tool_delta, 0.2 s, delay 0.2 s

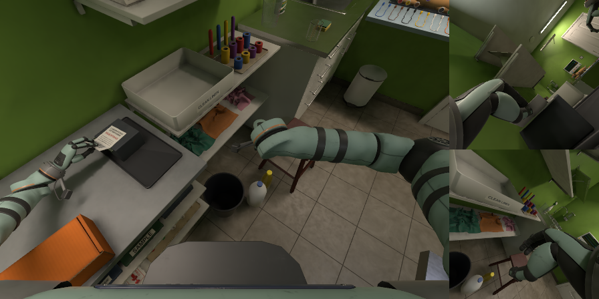R 99 496 382, 1 99 14, 9 -14 99, 36, tips 13 15 105, 18 63 105, 3 64 105. L -440 550 398, 48 50 72, -27 87 -42, 0, tips 12 -36 103, 14 -43 105, 3 -44 104. Base. Head 0 54. Camera 1527, 0 82 57, 100 0 0

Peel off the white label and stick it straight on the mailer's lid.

R501499499500500500499t500500500i500500500m500500500 L500478462500500500500t503486494i502512495m500505498 B500500500
